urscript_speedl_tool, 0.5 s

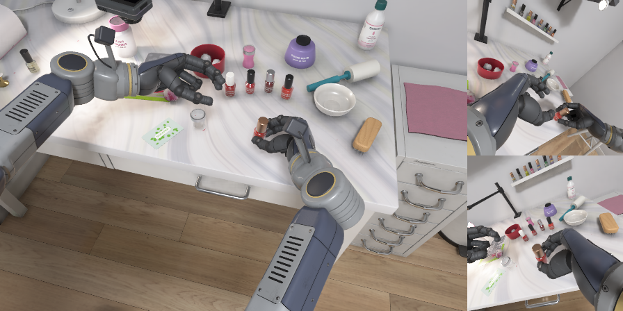R 62 499 418, -67 55 50, 60 0 80, 17, tips 15 31 124, 24 63 125, 6 62 124, -10 41 57, -22 41 51. L -38 427 466, 88 34 -33, -36 0 -93, 36, tips 15 -22 124, 24 -73 126, 6 -72 125, -10 -40 66, -21 -39 60. Camera 585, 1 81 59, 100 -1 0

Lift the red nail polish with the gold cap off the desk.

speedl(in_tool([0.072, -0.003, 0.051, 0.54, 0.01, -0.35]), a=5) # right
rq_move(249) # right
set_thumb([0.000, 0.000, 0.000]) # right
set_index([0.000, 0.000, 0.000]) # right
set_middle([0.000, 0.000, 0.000]) # right
set_ring([0.000, 0.000, 0.000]) # right
set_little([0.000, 0.000, 0.000]) # right
speedl(in_tool([0.000, 0.000, 0.000, 0.00, 0.00, 0.00]), a=5) # left
rq_move(159) # left
set_thumb([0.000, 0.000, 0.000]) # left
set_index([0.000, 0.000, 0.000]) # left
set_middle([0.000, 0.000, 0.000]) # left
set_ring([0.000, 0.000, 0.000]) # left
set_little([0.000, 0.000, 0.000]) # left
